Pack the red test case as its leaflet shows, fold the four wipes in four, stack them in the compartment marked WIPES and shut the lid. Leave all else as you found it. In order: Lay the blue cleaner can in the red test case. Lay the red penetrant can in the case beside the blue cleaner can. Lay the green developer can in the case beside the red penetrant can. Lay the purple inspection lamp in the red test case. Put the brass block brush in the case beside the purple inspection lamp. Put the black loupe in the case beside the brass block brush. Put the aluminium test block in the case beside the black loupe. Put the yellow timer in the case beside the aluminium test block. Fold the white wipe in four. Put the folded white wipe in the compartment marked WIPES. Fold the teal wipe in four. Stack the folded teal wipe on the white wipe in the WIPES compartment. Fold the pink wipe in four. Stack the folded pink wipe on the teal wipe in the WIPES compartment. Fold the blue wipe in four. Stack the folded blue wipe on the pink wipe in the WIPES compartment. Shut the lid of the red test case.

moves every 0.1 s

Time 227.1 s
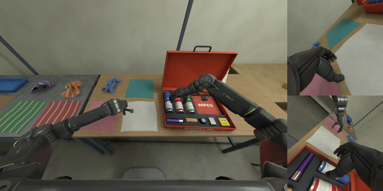C549 R552620340499600500402499518059t513503605i518575606m503576605r489576602l477577591e611580274 L467643339500600500501500400052t513493605i518428605m503428605r490428602l477427592e402597276 E500549

hold
hold
hold
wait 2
R496499500501500501500
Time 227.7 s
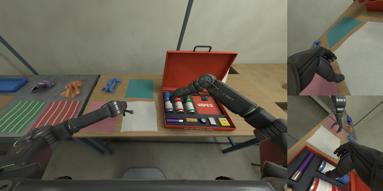C549 R552620340499600500402499518059t513503605i518575606m503576605r489576602l477577591e611580274 L467644339500600500502500400052t513493605i518428605m503428605r490428602l477427592e401598276 E500549

R488497501503499505500
R476494504505499511500e496504503
R463489507508499518500e494505505
R451484510511500525500e493507505
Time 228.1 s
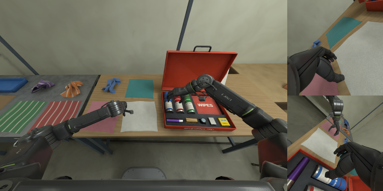C549 R546619342490599504402489517059t513503605i518575606m503576605r489576602l477577591e610581274 L467644339500600500502500400052t513493605i518428605m503428605r490428602l477427592e401598276 E500549

R442477513514502531500e491511504
R437470517516506536500e489513505
R437463521516512539500e486515506
R443459527515519541500e485517506
